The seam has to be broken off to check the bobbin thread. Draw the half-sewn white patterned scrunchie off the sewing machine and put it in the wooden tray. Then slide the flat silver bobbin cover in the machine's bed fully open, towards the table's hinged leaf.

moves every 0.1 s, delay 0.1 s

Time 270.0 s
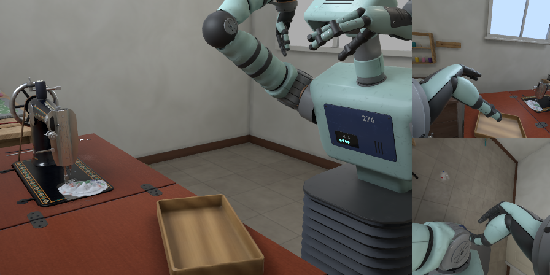C516 R561516550515590458505542591019t513517604i513562605m505536562e510500507 L549507404430556545567528568081t513510603i518411604m503411605e642536366

R501499476495517493500
R497499475495518494500
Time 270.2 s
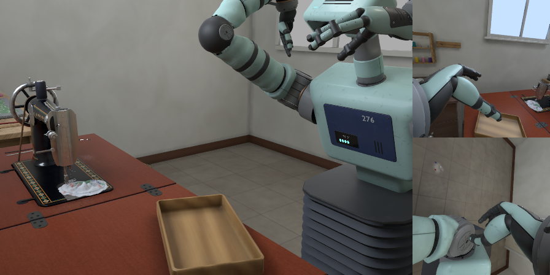C516 R562516544514587453519544588019t513517604i513562605m505536562e508503507 L549507405430556545567528568081t513510603i518411604m503411605e642536366

R491500472495518495500
R485502468494518495500e493528484
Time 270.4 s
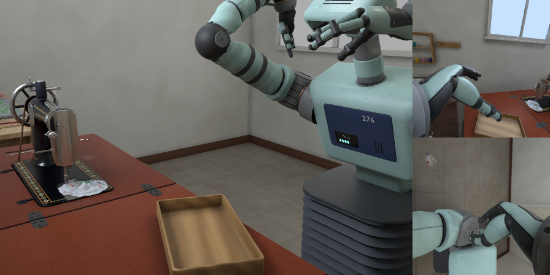C516 R561516540512586450529545584019t513517604i513562605m505536562e506507506 L549507405430556545567528568081t513510603i518411604m503411605e642536366

R480503467494516496500
R476504469495512498500e496531483
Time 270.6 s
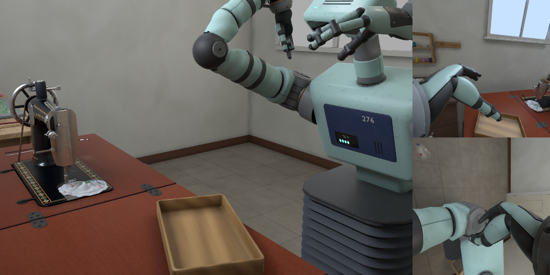C516 R558516532508583446542547578019t513517604i513562605m505536562e504513503 L549507405430556545567528568081t513510603i518411604m503411605e642536366

R476505473495509499500e474535530
R477506479496507500500e458533593
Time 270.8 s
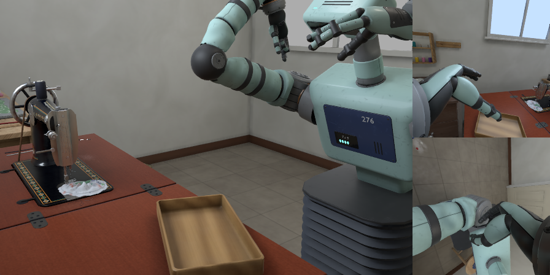C516 R553517524505582442550548572019t513517604i513562605m505536562e503519500 L549507404430556545567528568081t513510603i518411604m503411605e642536366

R476507484497504501500e469524612
R476507485497503501500e489515591
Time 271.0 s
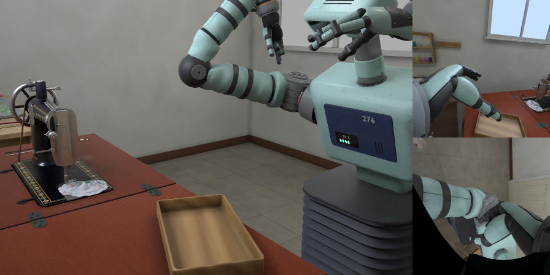C516 R547519518502580440554549568019t513517604i513562605m505536562e494527518 L549507404430556545567528568081t513510603i518411604m503411605e642536366

R474508479497502502500e502507576
R467511473497502504500e511499571
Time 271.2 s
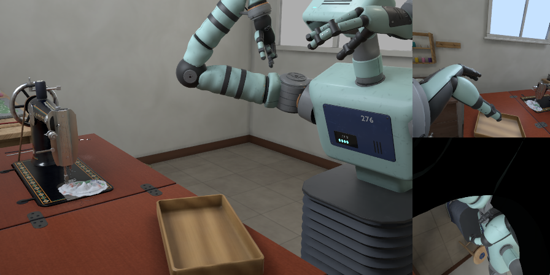C516 R540521514501579439556550566019t513517604i513562605m505536562e491530537 L549507405430556545567528568081t513510603i518411604m503411605e642536366

R461515471498501505500e515493559
R459517473498499505500e517489542
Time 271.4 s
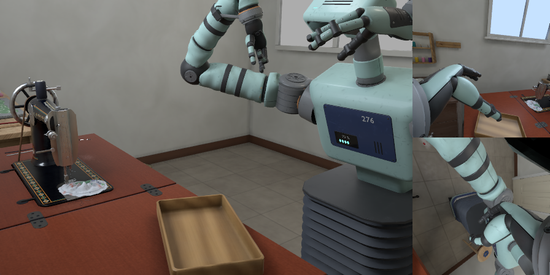C516 R532524507498579438555552565019t513517604i513562605m505536562e493530552 L549507405430556545567528568081t513510603i518411604m503411605e642536366

R459518475498498506500e513489527
R460520476499497508500e506493510
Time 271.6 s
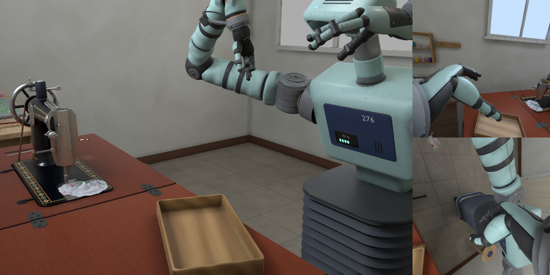C516 R525527502497578438553554565019t513517604i513562605m505536562e496527561 L549507405430556545567528568081t513510603i518411604m503411605e642536366

R460522476500495509500e500497497
R459522476501494509500
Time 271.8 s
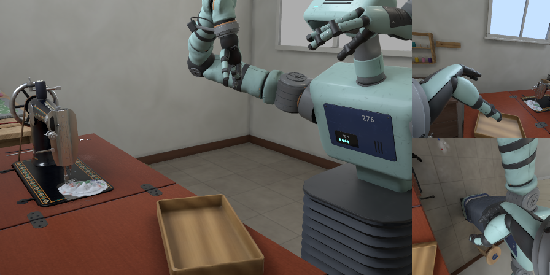C516 R514533495494578438547557567019t513517604i513562605m505536562e498525563 L549507405431556545567528568081t513510603i518411604m503411605e642536366

R459523478502494510500
R460524480503493511500
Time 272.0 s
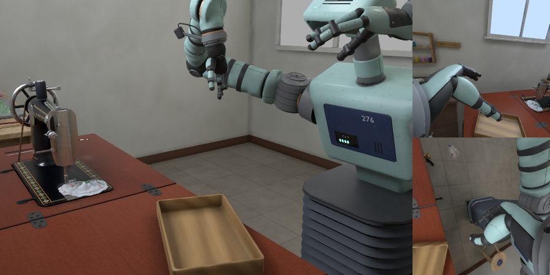C516 R504538490493579439541559570019t513517604i513562605m505536562e497525562 L549507405431556545567528568081t513510603i518411604m503411605e642536366

R459524481504491512500
R458525482505490513500
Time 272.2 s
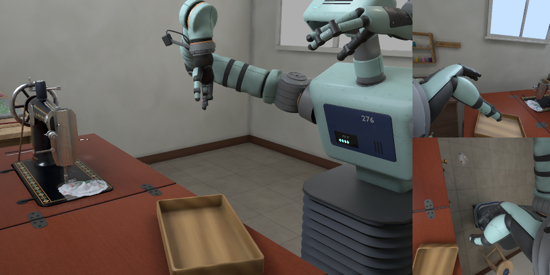C516 R495544485490580440532559574019t513517604i513562605m505536562e496525559 L549507405430556545567528568081t513510603i518411604m503411605e642536366

R459525484506490513500
R461524486507489514500
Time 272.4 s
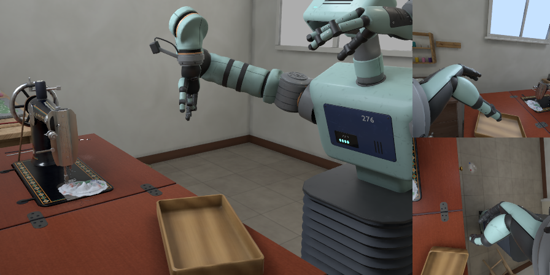C516 R486550481488581443521558579019t513517604i513562605m505536562e495525555 L549507405430556545567528568081t513510603i518411604m503411605e642536366

R463521489509489514500
R465519491510489513500
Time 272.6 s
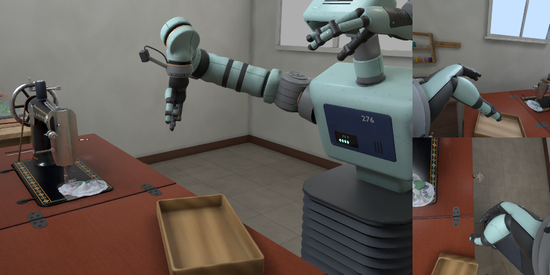C516 R479555479485583446511556582019t513517604i513562605m505536562e494525552 L549507405430556545567528568081t513510603i518411604m503411605e642536366

R468518492510489513500
R469516492510489513500
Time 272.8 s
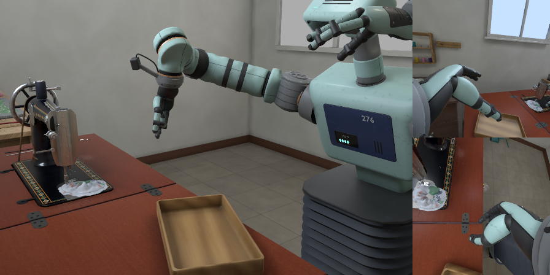C516 R469560477481586452496548587019t513517604i513562605m505536562e493525548 L549507405430556545567528568081t513510603i518411604m503411605e642536366

R470515493511489512500
R472514494511489511500
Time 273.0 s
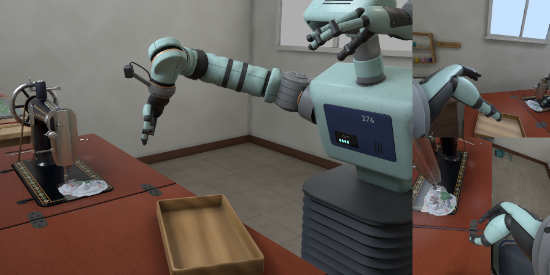C516 R464563475478587456488543590019t513517604i513562605m505536562e493525544 L549507405430556545567528568081t513510603i518411604m503411605e642536366

R473513495511489511500e499499482
R473513495512489511500e500498481
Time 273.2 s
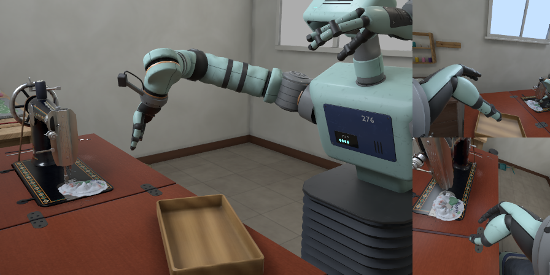C516 R455568474474589463475531592019t513517604i513562605m505536562e492525540 L549507405430556545567528568081t513510603i518411604m503411605e642536366

R474512496512489511500e501496481
R475512496512489511500e501497479
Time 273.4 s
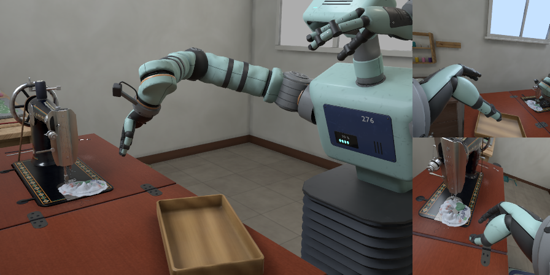C516 R449571473470590469465520592019t513517604i513562605m505536562e492524536 L549507405430556545567528568081t513510603i518411604m503411605e642536366

R478510497511490510500e501498480
R483508497509492508500e501500483
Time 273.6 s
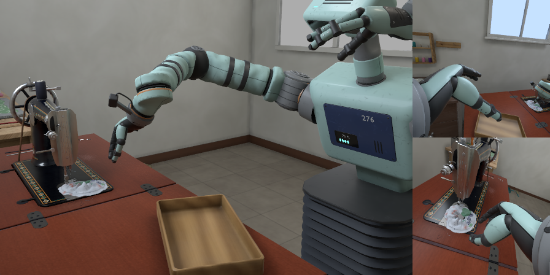C516 R443574472465590474457509590019t513517604i513562605m505536562e493523533 L549507405430556545567528568081t513510603i518411604m503411605e642536366

R490505498506495505500
R497500500
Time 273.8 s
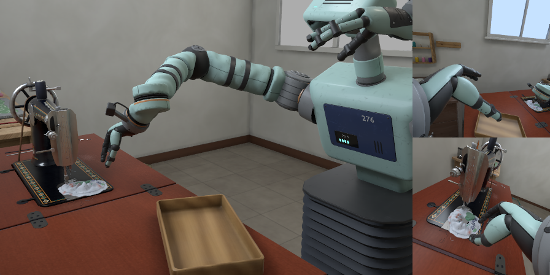C516 R440576471462590478452501588019t513517604i513562605m505536562e493522529 L549507404430556545567528568081t513510603i518411604m503411605e642536366

hold
R501498501 L501498501
